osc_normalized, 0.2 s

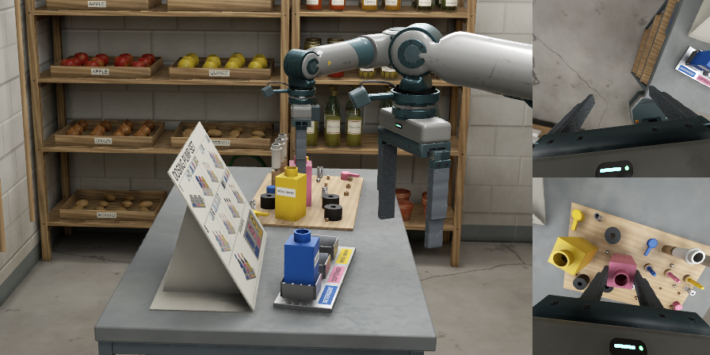R 473 -563 100, 0 0 -100, -38 -92 0, 55. L 674 310 254, 0 0 -100, 0 -100 0, 128. Base. Camera 1323 1401 679, -35 -90 -27, -93 36 0

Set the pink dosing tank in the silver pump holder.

[0.002, 0.002, 0.000, 0.000, 0.000, 0.000, 0.29, 0.000, 0.000, 0.000, 0.000, 0.000, 0.000, -1.00, 0.000, 0.000, 0.000]
